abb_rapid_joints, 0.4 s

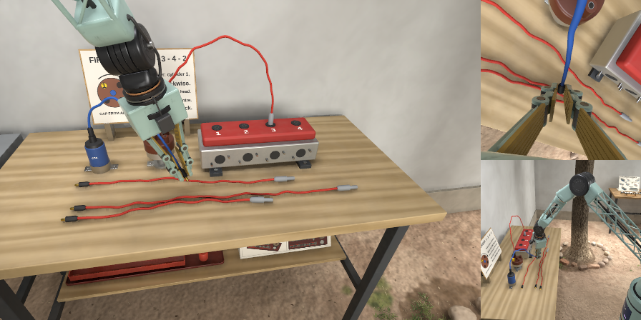R joints 29 49 97 -22 24 -33, 785 -473 90, 10 -23 -97, 39 -88 26, 14. Torso joints 157. Base. Camera 149 -496 569, 80 -17 -58, -19 -98 3
MoveAbsJ [28.7,48.8,96.8,-22.4,24.3,-33.1], vmax, fine, tool0;
g_MoveTo 14.2;
Set_torso [157.1];
Set_base [0.0,0.0,0.0];

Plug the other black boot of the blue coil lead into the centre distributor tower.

MoveAbsJ [24.6,48.3,97.5,-43.1,25.2,3.8], vmax, fine, tool0;
g_MoveTo 0.0;
Set_base [-0.1,0.1,0.0];
